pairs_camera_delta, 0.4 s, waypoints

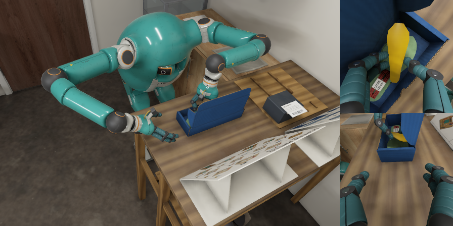R -16 52 1027, 71 9 70, 47 68 -56, 116, tips 0 -67 146, 12 66 147, -12 66 147. L 136 3 1086, -15 81 57, -84 -40 35, 29, tips 0 23 146, 12 -24 147, -12 -22 147. Base. Camera 1716, 7 -66 -74

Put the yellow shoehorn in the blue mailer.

R: position x=+0 y=+0 z=+0 grip=-1 index index_x=+0 index_y=+0 index_z=+0 middle middle_x=+0 middle_y=+0 middle_z=+0 | L: position x=-1 y=+11 z=+12 rotation rx=+0.1 ry=-0.1 rz=+0.0 grip=-10 thumb thumb_x=+0 thumb_y=-5 thumb_z=-2 index index_x=+0 index_y=+5 index_z=-1 middle middle_x=+0 middle_y=+4 middle_z=-1 | base forward=+0 left=+0 turn_left=+0.0
